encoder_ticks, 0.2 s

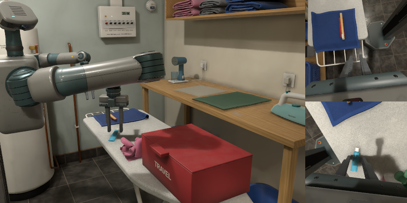R joints 101 29 -104 130 -88 77 45, 433 -89 912, -1 0 -100, 82 -57 0, 47. L joints 94 83 -88 122 -70 80 -51, 441 378 969, 0 -38 -93, -100 0 0, 26. Torso joints 663. Base. Camera 38 -1261 1369, 44 86 -25, 89 -46 -2
3199,2378,863,3528,1050,2926,2554,47,3113,2988,1043,3434,1253,2961,1463,26,663,0,0,2048

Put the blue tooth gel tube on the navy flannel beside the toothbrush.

3184,2379,855,3530,1024,2919,2560,47,3113,2988,1043,3434,1253,2961,1463,26,663,0,0,2048
